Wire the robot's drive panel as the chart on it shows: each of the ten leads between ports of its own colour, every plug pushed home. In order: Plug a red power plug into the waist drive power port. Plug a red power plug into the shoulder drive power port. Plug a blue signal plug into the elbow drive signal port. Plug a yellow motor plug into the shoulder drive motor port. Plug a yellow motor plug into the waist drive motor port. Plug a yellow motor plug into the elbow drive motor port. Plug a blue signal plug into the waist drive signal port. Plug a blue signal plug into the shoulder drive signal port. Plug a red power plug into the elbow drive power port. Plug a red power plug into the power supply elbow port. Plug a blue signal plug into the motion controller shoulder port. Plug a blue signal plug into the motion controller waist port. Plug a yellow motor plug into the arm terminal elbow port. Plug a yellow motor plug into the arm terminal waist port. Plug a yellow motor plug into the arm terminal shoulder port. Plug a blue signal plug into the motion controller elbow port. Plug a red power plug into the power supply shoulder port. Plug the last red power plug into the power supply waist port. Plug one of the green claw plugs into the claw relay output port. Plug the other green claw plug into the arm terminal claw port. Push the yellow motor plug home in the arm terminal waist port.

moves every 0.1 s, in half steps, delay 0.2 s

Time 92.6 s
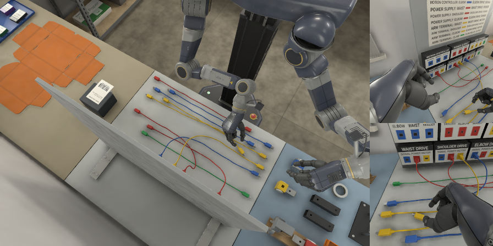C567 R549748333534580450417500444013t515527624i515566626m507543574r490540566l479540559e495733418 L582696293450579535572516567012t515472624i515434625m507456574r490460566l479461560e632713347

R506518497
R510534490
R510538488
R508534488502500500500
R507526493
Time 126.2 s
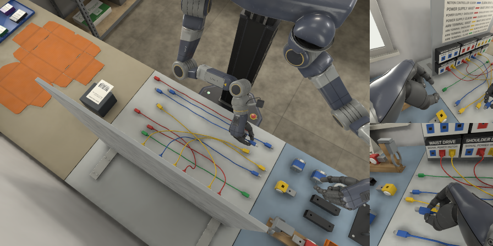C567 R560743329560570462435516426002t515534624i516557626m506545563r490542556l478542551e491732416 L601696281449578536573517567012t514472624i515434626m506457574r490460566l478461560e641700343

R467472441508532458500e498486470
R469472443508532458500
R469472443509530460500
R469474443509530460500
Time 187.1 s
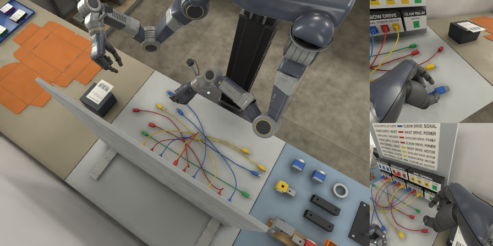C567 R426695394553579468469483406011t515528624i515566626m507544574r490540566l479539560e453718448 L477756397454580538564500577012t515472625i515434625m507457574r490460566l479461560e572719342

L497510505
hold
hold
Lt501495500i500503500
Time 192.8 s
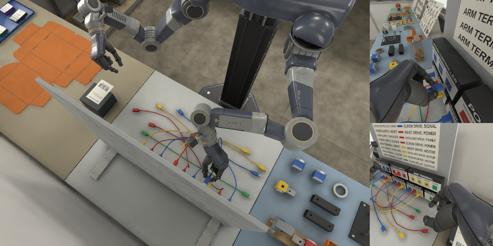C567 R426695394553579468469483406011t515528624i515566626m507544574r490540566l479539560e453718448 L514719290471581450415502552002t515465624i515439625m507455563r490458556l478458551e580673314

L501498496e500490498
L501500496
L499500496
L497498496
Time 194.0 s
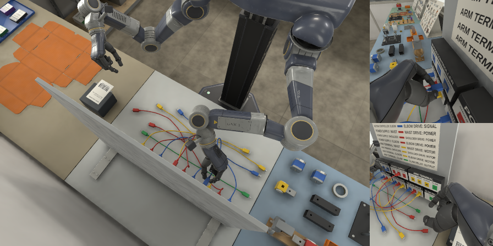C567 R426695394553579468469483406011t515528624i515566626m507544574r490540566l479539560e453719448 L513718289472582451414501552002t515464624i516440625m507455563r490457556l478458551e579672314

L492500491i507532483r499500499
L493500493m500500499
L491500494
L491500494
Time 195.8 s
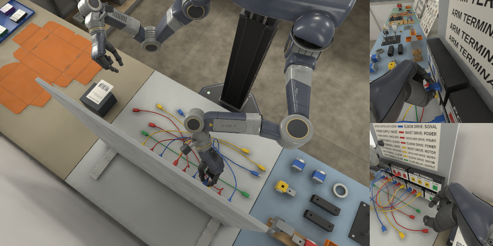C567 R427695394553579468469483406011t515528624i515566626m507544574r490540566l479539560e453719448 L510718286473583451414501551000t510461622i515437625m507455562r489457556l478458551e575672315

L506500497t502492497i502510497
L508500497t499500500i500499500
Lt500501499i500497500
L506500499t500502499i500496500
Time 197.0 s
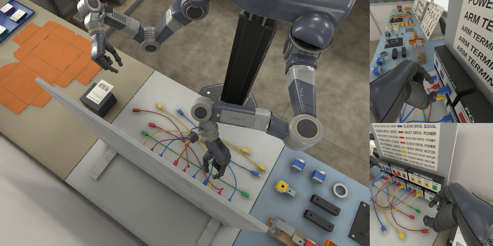C567 R426695394553579468469483406011t515528624i515566626m507544574r490540566l479539560e453718448 L516706296470582452416501554008t511468622i515433625m507456564r490458557l478459552e581663314

L487518582500550502500l500500503e514500497
L477534573500552502500m500500502r500500504l500500503e506510499
L474540570502552500500m500500502r500500502l501500502e508512497
L474542570502554500500m500500502r500500502e506514499
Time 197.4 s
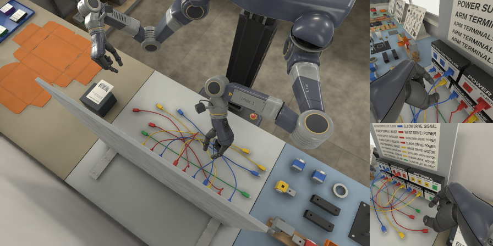C567 R426695394553579468469483406011t515528624i515566626m507544574r490540566l479539560e453718448 L513708314454582465440501580012t515472624i515434625m506456570r490460563l478460557e584661313

L474540570500554502500m500500502l501500501e506510499
Re502498500 L474538570500552502500m500500502r500500502e506514499
L474540570502552502500m500500502e512538500
L474540570502554502500m500500502l500501501e521558502
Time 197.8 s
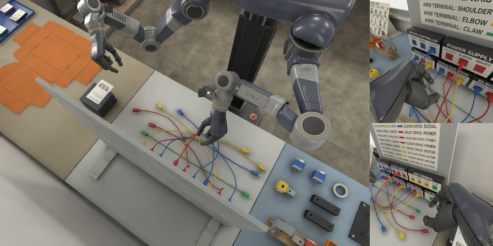C567 R426695394553578468469483406011t515528624i515566626m507544574r490540566l479539560e453718448 L506718330444582486477500597012t515472624i515434625m506456572r490460565l479460559e584664313

L472538568500554502500e521552502
L472538568500552502500e513532502
L472540570500552502500e502514502
L470544569500554502500e496508503
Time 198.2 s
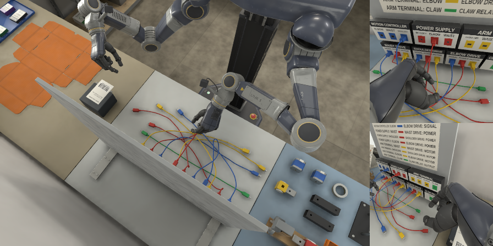C567 R426695394553579468469483406011t515528624i515566626m507544574r490540566l479539560e453718448 L499727347443581511518499598012t515472624i515434625m506456574r490460566l478461560e587674314

L470544567500554502500e492502501
L472544566500552502500e484504503
L476546557500548502500e484506503
L483546542502542502500e490502502
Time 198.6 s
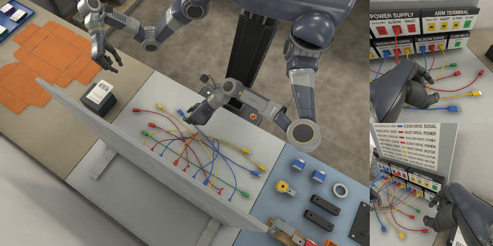C567 R426695394553579468469483406011t515528624i515566626m507544574r490540566l479539560e453718448 L493737363451581533555500583012t515472624i515434625m506456574r490460566l478461560e584675314

L495546515502532502500e506506501
L507544495500522502500e520512500
L510528490
L505508495500502500500
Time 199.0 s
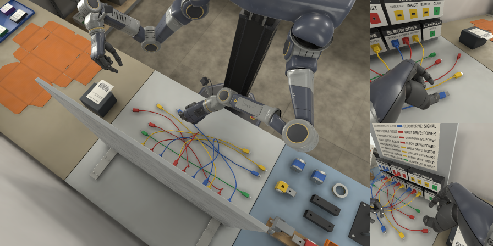C567 R426695394553578468469483406011t515528624i515566626m507544574r490540566l479539560e453718448 L491747369460580545575500566012t515472624i515434625m506456574r490460566l478461560e585677314

hold
hold
L495516507
L490532512
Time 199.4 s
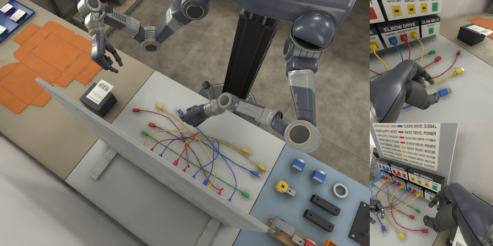C567 R426695394553579468469483406011t515528624i515566626m507544574r490540566l479539560e453718448 L492748368461580546576500565012t515472624i515434625m506456574r490460566l478461560e586678314

L490536514500498500500
L490532512e484532511
L492526512500498500500e485524509
L496520509e491520508
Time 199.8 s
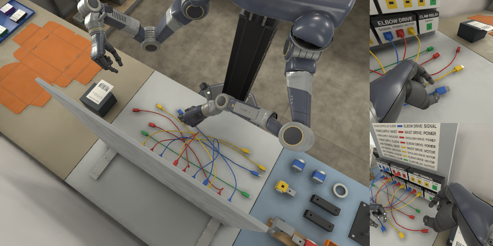C567 R426695394553579468469483406011t515528624i515566626m507544574r490540566l479539560e453718448 L489756371460580545575500566012t515472624i515434625m506456574r490460566l478461560e583686317

L497514507
L498510502
L500504502
hold
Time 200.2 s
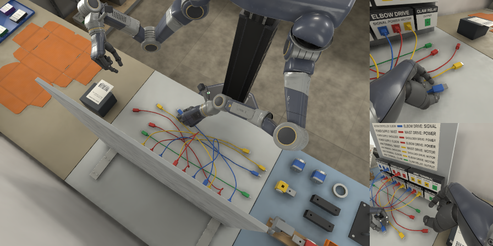C567 R426695394553579468469483406011t515528624i515566626m507544574r490540566l479539560e453718448 L488759372460580545575500566012t515472624i515434625m506456574r490460566l478461560e581689318

Lt500496500i500504500
Lt500495500i500505500
Lt500495500i500505500
Lt500495500i500506500
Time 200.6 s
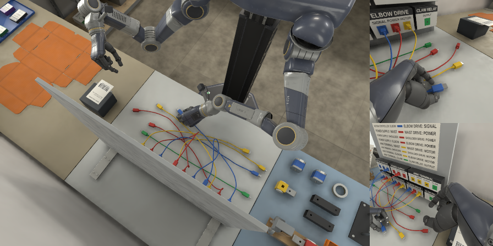C567 R426695394553579468469483406011t515528624i515566626m507544574r490540566l479539560e453718448 L488760372460580545575500566007t515469625i515437626m506456574r490460566l478461560e581689318

Lt500499500i500504500
Lt501494498i501506498m500500499r500500499l501500499
Lt501487495i502512495m500500497r500500497l501500497
Lt502482493i503516493
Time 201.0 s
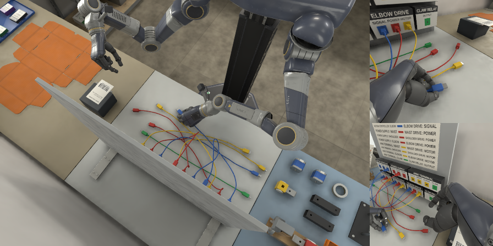C567 R426695394553579468469483406011t515528624i515566626m507544574r490540566l479539560e453718448 L488759372460580545575500566005t515468625i515440626m506456574r490460566l478461560e581689318

Lt502483494m500500497r500500497l501500497
L502494502i503516494m500500497r500500497l501499497
L502486502m500500497
L500472500m500500497r500500497l500500498
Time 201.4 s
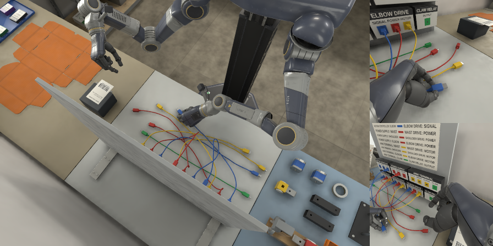C567 R426695394553579468469483406011t515528624i515566626m507544574r490540566l479539560e453718448 L488759372460580545575500567003t515466624i516440625m506456570r490460562l479461555e581689318

L500464500m500500497r500499497l500500498
L502476502
Lm500500497r500499497l500499498
hold
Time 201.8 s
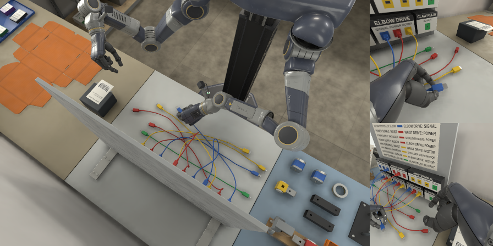C567 R426695394553578468469483406011t515528624i515566626m507544574r490540566l479539560e453718448 L487754372460580545575500566003t515466624i516440625m506456567r490459559l479460553e581685317

L502498500m500500497r500499498
L504492497500498500500m500499498l500499499e498492498
L510464486500488500500e505476493
L515434473500476502500r500499499l500499499e514466489
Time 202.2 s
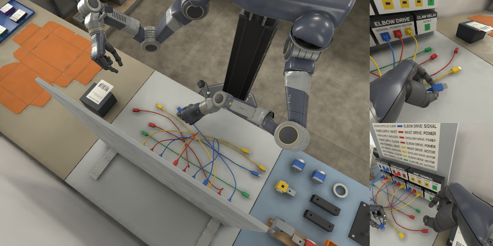C567 R426695394553579468469483406011t515528624i515566626m507544574r490540566l479539560e453718448 L488753372460580545574500567003t515466624i516440625m507456564r490458557l478459552e581684317

L527422448500464502500e528462489
L537424428500454500500e539464489
L542428417500450500500e541468492
L541434415500448500500e536474495
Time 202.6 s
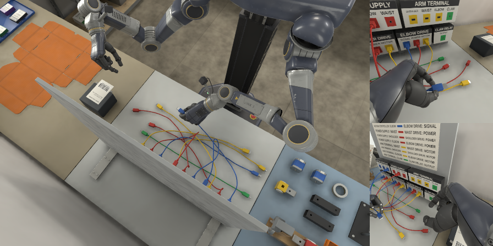C567 R426695394553578468469483406011t515528624i515566626m507544574r490540566l479539560e453718448 L492737360449580533554500584003t515466624i516440625m507455563r490458556l478458551e587676314

L541440413500448500500e530476498
L539442413500448500500e528476497
L541448415500448500500e520482500
L542454419500448500500e513488502
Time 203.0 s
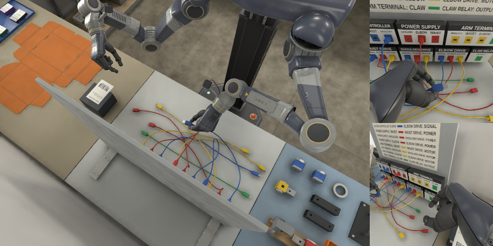C567 R426695394553578468469483406011t515528624i515566626m507544574r490540566l479539560e453718448 L501723340440580511517500598003t515466624i516440625m507455563r490458556l478458551e595671313

L545466423500446500500e506494501
L546480428500446500500e502498500
L549490434500448500500
L549496436500448498500
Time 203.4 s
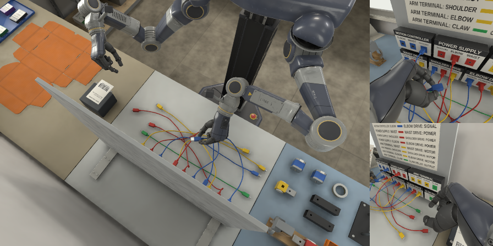C567 R426695394553579468469483406011t515528624i515566626m507544574r490540566l479539560e453718448 L512715320442580484473500596003t515466624i516440625m507455563r490458556l478458551e598669313

L550498440500446498500e492514501
L550498440500446500500e494508501
L548500438500448500500e498508500
L545500437500450500500e496514503
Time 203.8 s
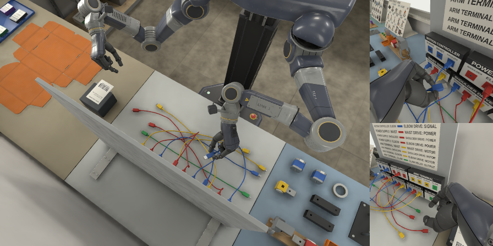C567 R426695394553579468469483406011t515528624i515566626m507544574r490540566l479539560e453718448 L522715308451580465441499581003t515466624i516440625m507455563r490458556l478458551e598671313

R502498502 L532504433500454500500e490512502
L517510430500462500500e486508501
L499514441498478498500e484504499
L488512456498490500500e482502499
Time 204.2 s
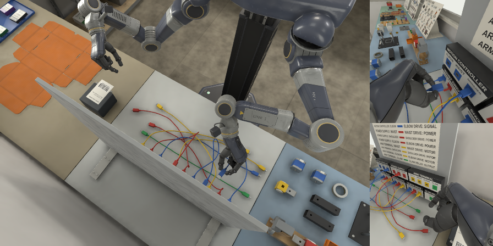C567 R426695394553579468469483406011t515528624i515566626m507544574r490540566l479539560e453718448 L529717290467580450416499554003t515466624i516440625m507455563r490458556l478458551e597674314

L486508468e484498499
L490504479t503484494r499499500e490500500
L496502491
L500500498500500500500
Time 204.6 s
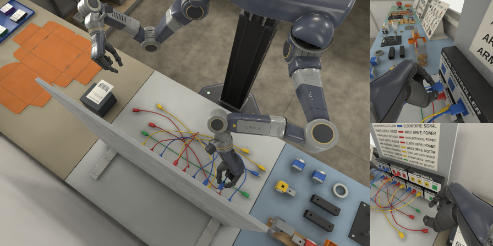C567 R426695394553579468469483406011t515528624i515566626m507544574r490540566l479539560e453719448 L526719284469580449414500552003t515466624i516440625m507455563r490457556l478458551e594674313

hold
hold
L502498500502500500500
L502496498504500497500
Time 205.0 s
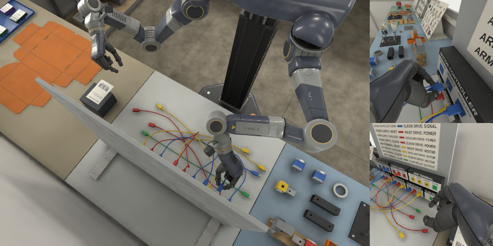C567 R426695394553579468469483406011t515528624i515566626m507544574r490540566l479539560e453719448 L526719283469580449414500552003t516466624i516440625m507455563r489457556l478458551e593674313

hold
L502498498502500498500
L502498498504498497500
L502496498
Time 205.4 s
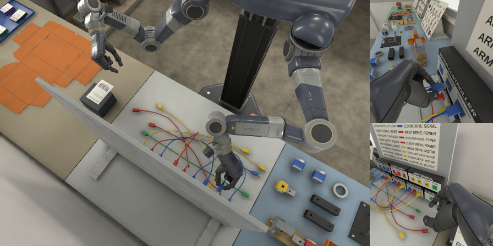C567 R426695394553579468469483406011t515528624i515566626m507544574r490540566l479539560e453719448 L526719283471582451414500551003t516466624i516440625m507455563r489457556l478458551e593673313

L500498498502500500500
L499500496
L497500496
hold
